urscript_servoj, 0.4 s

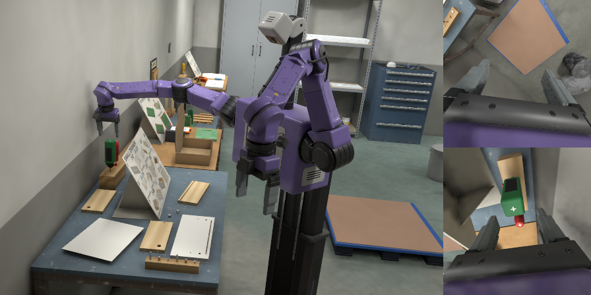R joints 135 80 32 53 58 103 -113, 371 -768 259, -15 -19 -97, 77 -64 0, 68. L joints 170 -18 -24 112 45 -80 -8, 427 323 422, 0 0 -100, 0 100 0, 94. Torso joints 828. Base. Camera 1055 1021 878, -56 -76 -33, -82 57 7
servoj([2.3485, 1.3931, 0.5573, 0.9165, 1.0132, 1.8018, -1.9791]) # right
rq_move(71) # right
servoj([2.9612, -0.3101, -0.4176, 1.9461, 0.7816, -1.3930, -0.1391]) # left
rq_move(0) # left
set_torso([0.828])
set_base([0.000, 0.000, 0.0000])

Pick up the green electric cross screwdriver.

servoj([2.1392, 1.4023, 0.5732, 0.9295, 1.2120, 1.5600, -1.8437]) # right
servoj([2.9598, -0.3094, -0.4179, 1.9451, 0.7815, -1.3929, -0.1392]) # left
